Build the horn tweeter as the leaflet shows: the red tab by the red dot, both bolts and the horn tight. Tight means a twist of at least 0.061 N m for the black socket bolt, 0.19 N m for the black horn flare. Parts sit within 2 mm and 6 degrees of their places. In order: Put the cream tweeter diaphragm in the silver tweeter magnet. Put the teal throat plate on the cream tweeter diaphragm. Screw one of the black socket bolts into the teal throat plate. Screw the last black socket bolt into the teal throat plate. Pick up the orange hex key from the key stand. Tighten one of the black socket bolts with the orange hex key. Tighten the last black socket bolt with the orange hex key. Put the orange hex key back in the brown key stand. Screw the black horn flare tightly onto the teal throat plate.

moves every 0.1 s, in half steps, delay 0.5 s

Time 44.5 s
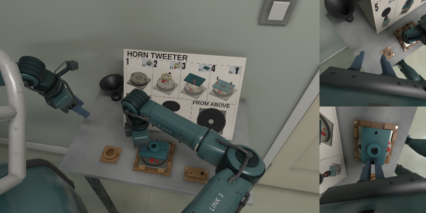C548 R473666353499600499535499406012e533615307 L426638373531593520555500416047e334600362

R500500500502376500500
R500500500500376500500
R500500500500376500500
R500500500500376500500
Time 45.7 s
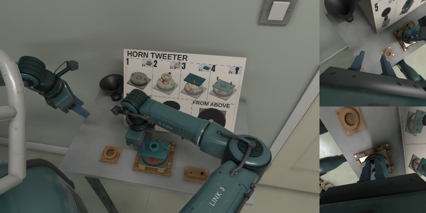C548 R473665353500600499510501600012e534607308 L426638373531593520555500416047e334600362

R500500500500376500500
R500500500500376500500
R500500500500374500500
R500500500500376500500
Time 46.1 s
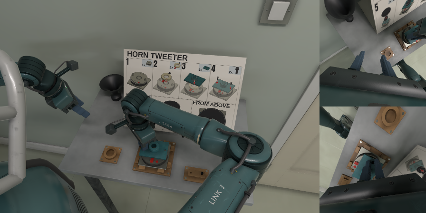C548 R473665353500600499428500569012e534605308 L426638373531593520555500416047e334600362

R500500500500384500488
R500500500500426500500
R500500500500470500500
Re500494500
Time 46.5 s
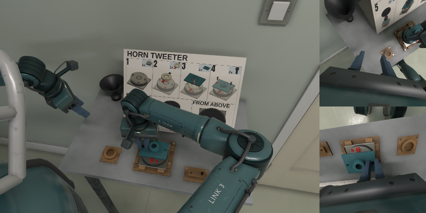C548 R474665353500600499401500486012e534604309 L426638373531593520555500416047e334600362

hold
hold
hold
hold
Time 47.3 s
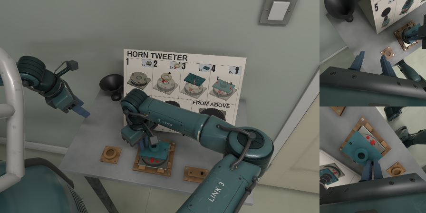C548 R473665353500600499430499428007e534602309 L426638373531593520555500416047e334599362

R500500500500624500500
R500500500500626500500e500504500
R500500500500624500500
R500500500500624500500
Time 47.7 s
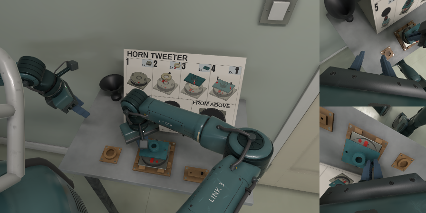C548 R473665353500600499403499476007e534603309 L426638373531593520555500416047e334599362

R502500500500624500500
R502500500500626500500
R502500500500624500500
R502500500500624500500
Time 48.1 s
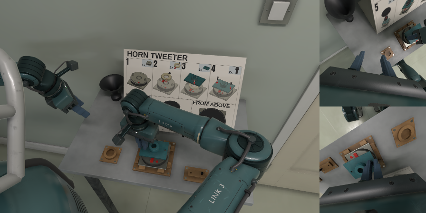C548 R473665353500600500421500562007e534605309 L425639373531593520555500416047e334599362

R502500500500624500500
R502500500498626500500e502502498
R502500500498624500500
R502500500500624500500
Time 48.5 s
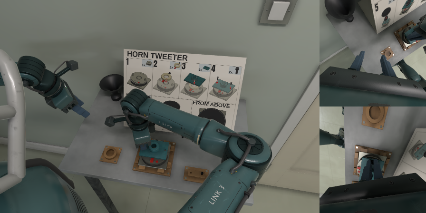C548 R473665353499600500499500600007e534607308 L426638373531593520555500416047e334599362

R502500500500624500500
R502500498500626500500
R500500498498626500500
R500500498498624500500
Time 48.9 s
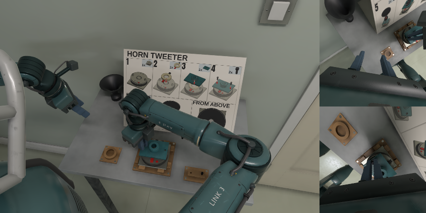C548 R473665353499600499577501564007e534608308 L426638373531593520555500416047e334599362

R500500500498622500500
R500500500498624500500
R500500500498624500500
R500500500500626500500
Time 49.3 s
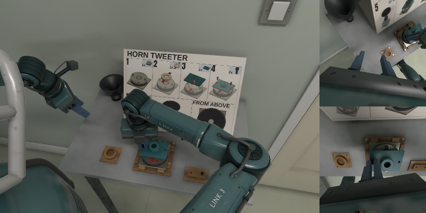C548 R473665353499600500598501479007e534611307 L426638373531593520555500416047e334599362

R500500500500626500500
R500500500500616500514
R500500500500574500505
R500498500500530500500
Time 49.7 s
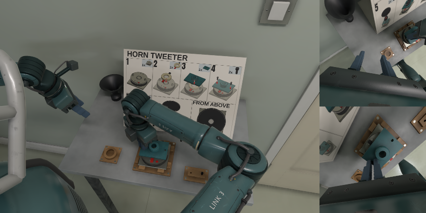C548 R473666353499600499546500411007e533614307 L426638373531593520555500416047e334599362

hold
R500500500
hold
R500500500500492500500
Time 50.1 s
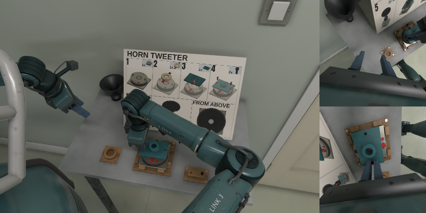C548 R473666353499600500471500404012e533618306 L426638373531593520555500416047e334599362

R500500500500450500500
R500500500500404500500
R500500500500380500500
R500500500500378500500
R500500500500376500500
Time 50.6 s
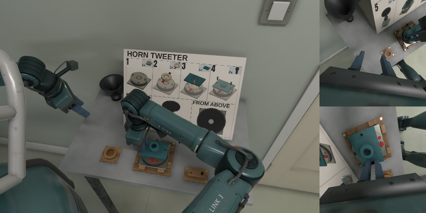C548 R473665353499600500469500405012e533618307 L426638373531593520555500416047e334599362

R500500500500376500500
R500500500500374500500
R500500500502374500500
R500500500502376500500
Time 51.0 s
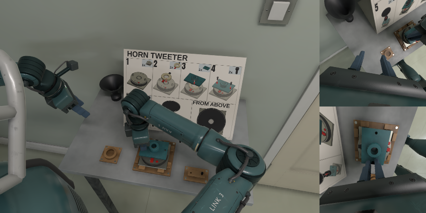C548 R473665353499600500535500407012e533615307 L426638373531593520555500416047e334599362

R500500500500376500500
R500500500500376500500
R498500500500376500500
R500500500502376500500
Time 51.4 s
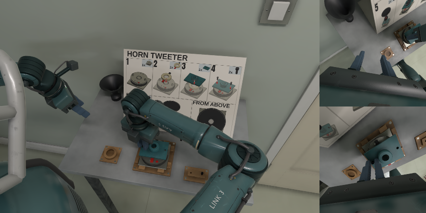C548 R474665353499600499595500470012e534612307 L426638373531593520555500416047e334599362

R500500500500374500500
R500500498500376500500
R500500500500374500500
R500500500500376500500
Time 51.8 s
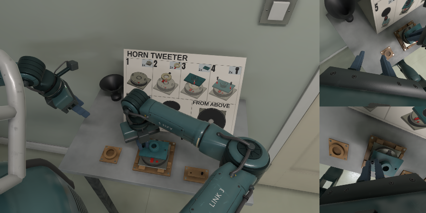C548 R473665353499600499584501555012e534609308 L426638373531593520555500416047e334599362

R500500500500376500500
R500500500500376500500
R500500500500376500500
R500500500500376500500
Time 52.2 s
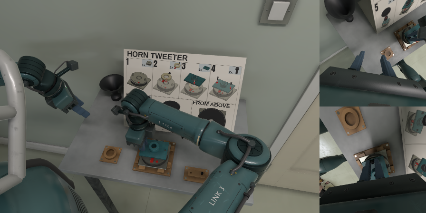C548 R473665353499600500509501600012e534607308 L426638373531593520555500416047e334599362

R500500500500376500500
R500500500500376500500
R500498500500376500500
R500500500500374500500
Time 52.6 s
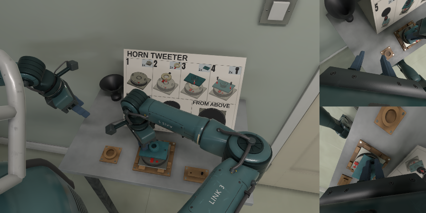C548 R474665353500600499427500569012e534605308 L426638373531593520555500416047e334599362

R500500500500384500488
R500500500500424500500
hold
hold
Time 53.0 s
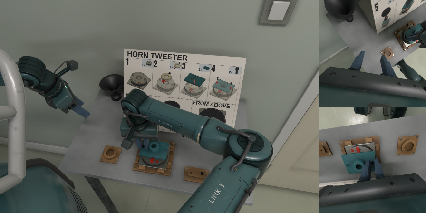C548 R473665353500600499401500487012e534604309 L426638373531593520555500416047e334599362

hold
hold
R500500500500550500500
R500500500500600500500e500500500
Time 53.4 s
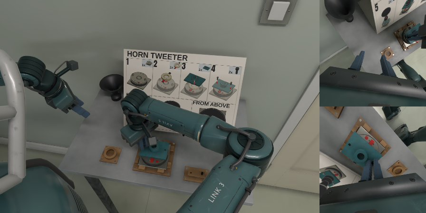C548 R474665353500600499430499428007e534603309 L426638373531593520555500416047e334599362

R500500500500622500500
R500500500500624500500
R500500500500626500500
R500500500500624500500
R500500500500624500500
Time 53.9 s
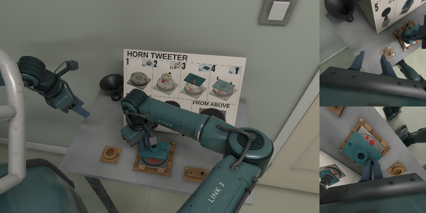C548 R473665353500600499416499446007e534603309 L426638373531593520555500416047e334599362

R500500500500624500500
R502500500500624500500
R502500500500624500500
R502500500500624500500e502502498
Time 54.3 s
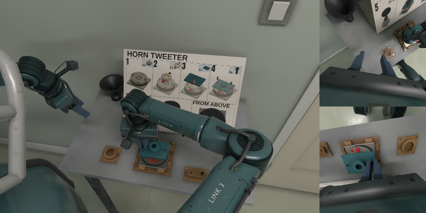C548 R473665353500600499405500532007e534604309 L426638373531593520555500416047e334599362

R502500500500626500500
R502500500500626500500
R502500500500624500500
R502500500498624500500
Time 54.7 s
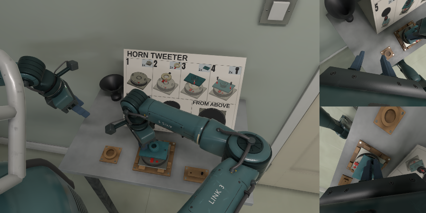C548 R473666353499600499465500594007e534607308 L426638373531593520555500416047e334599362

R502500500498624500500
R502500498500624500500
R500500498500624500500
R500500498498624500500
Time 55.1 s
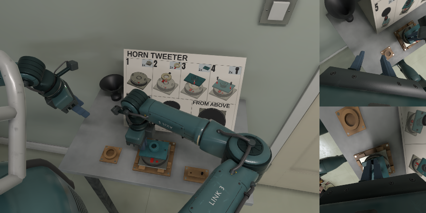C548 R473666353499600500552501585007e534608308 L426638373531593520555500416047e334600362

R500500500498626500500
R500500500498624500500
R500500500498622500500
R500500500500626500500
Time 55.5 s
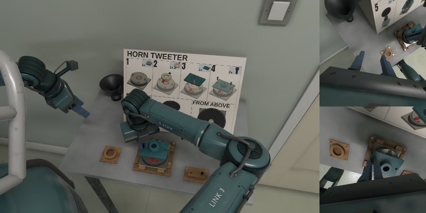C548 R473666353499600500599501513007e534611307 L426638373531593520555500416047e334600362

R500500500500624500500
R500500500500624500500e498508498
R500500500498616500514
R500500500498574500505
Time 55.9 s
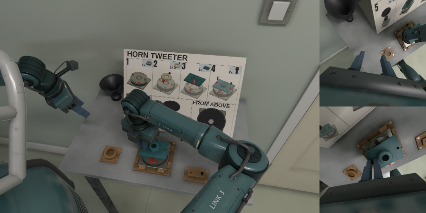C548 R473666353499600500572500431007e534614307 L426638373531593520555500416047e335600362

R500500500500528500500
hold
R500500500500500500500
hold
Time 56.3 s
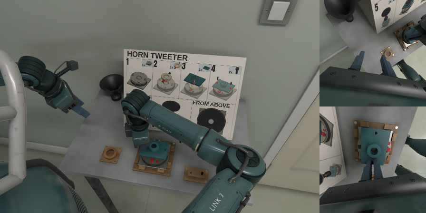C548 R473666353499600500491500400007e533616307 L426638373531593520555500416047e334599362

hold
hold
hold
hold
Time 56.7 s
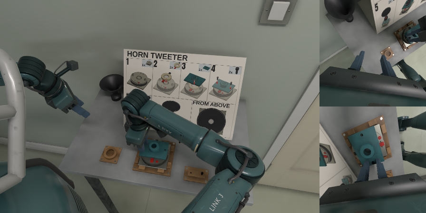C548 R473666353500600500469500405021e533617307 L426638373531593520555500416047e334599362

R500500500500492500500
R500500500500450500500
R500500500500406500500
R500500500500382500500
R500500500500376500500
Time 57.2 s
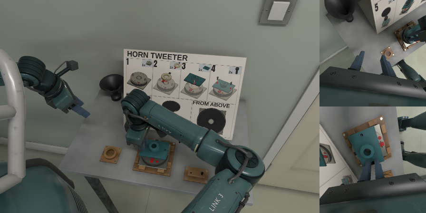C548 R474666353500600499469499405012e533617307 L426638373531593520555500416047e334599362

R500500500500374500500
R500500500500374500500
R500498500502376500500
R500498500502376502500
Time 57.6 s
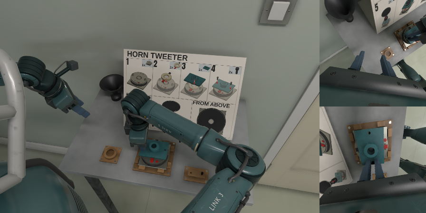C548 R473666353499600499513499401012e533615307 L426638373531593520555500416047e334599362

R500500498500376500500
R500500500500376500500
R498500500500374500500
R500500500500374500500
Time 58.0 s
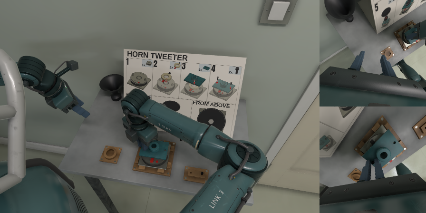C548 R473666353500600499586500449012e534612308 L426638373531593520555500416047e334599362

R500500500502374500500
R500500500502376500500
R500500500500376500500
R500500500500376500500
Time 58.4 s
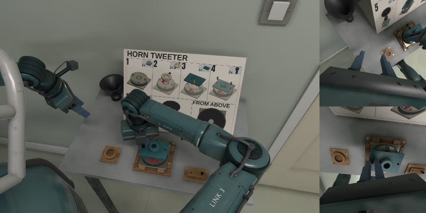C548 R473665353499600499594501535012e534609308 L426638373531593520555500416047e334599362

R500500500500376500500
R500500500500376500500
R500500500500376500500
R500500500500374500500
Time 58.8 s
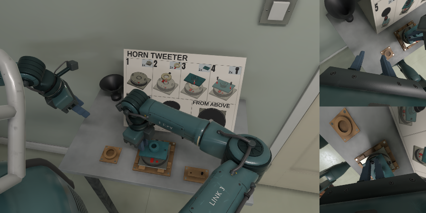C548 R473666353499600500531500595012e534607308 L426638373531593520555500416047e334599362

R500500500500376500500
R500500500500376500500
R500500500500376500500
R500500500502374500500
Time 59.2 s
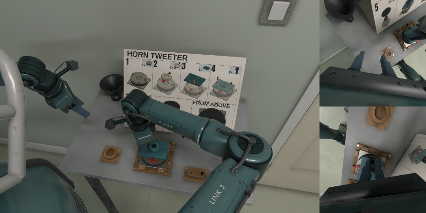C548 R473665353499600500445500584012e534605308 L426638373531593520555500416047e334599362

R500500500502374500500
R500500500500384500488
R500500500500426500500
R500500500500470500500
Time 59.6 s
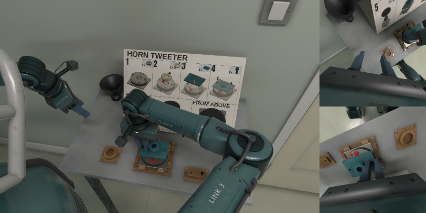C548 R473666353499600499400499510012e534604309 L426638373531593520555500416047e334599362

hold
hold
hold
R500500500500550500500
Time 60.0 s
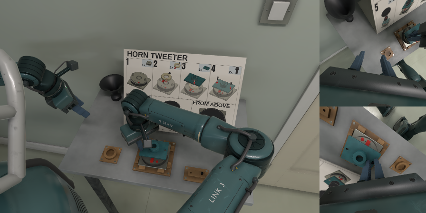C548 R473666353499600499427499432007e534603309 L426638373531593520555500416047e334599362

R500500500500600500500
R500500500500622500500
R500500500498622500500e500502500
R500500500498624500500
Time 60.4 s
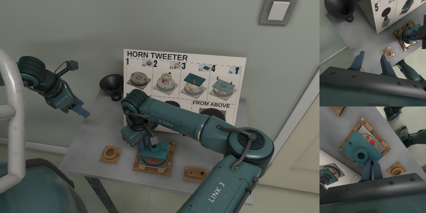C548 R473666353499600500431499428007e534602309 L426638373531593520555500416047e334599362

R500500500500624500500
R500500500500626500500
R500500500500624500500
R500500500500624500500
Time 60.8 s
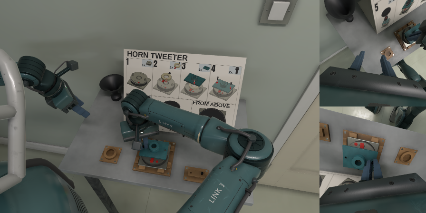C548 R473666353499600500400499499007e534604309 L426638373531593520555500416047e334599362

R500500500500624500500
R502500500500624500500
R502500500500624500500
R502500500500626500500e502502498
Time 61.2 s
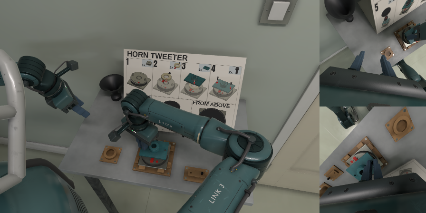C548 R473666353499600499437500577007e534605308 L426638373531593520555500416047e334599362

R500500500500624500500
R500500500498624500500
R500500500498624500500
R500500500500624500500
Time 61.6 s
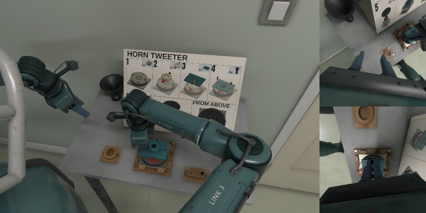C548 R473666353499600500521500598007e534608308 L426638373531593520555500416047e334599362

R500500500500624500500
R500500500500624500500
R500500500500624500500
R500500500500624500500
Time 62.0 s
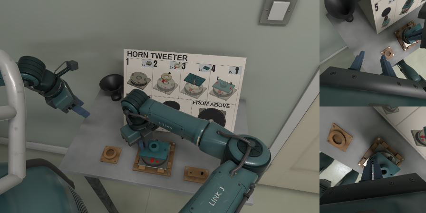C548 R473666353499600499589501545007e534609308 L426638373531593520555500416047e334600362

R500500500498624500500
R500500500498624500500
R500500500500624500500
R500500500500626500500
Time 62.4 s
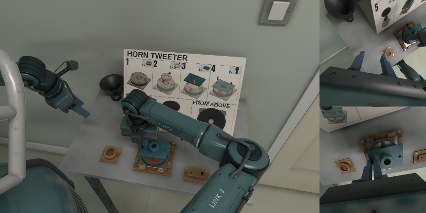C548 R473666353499600500591501458007e534612307 L426638373531593520555500416047e334600362

R500500500500616500514
R500500500500576500505
hold
hold
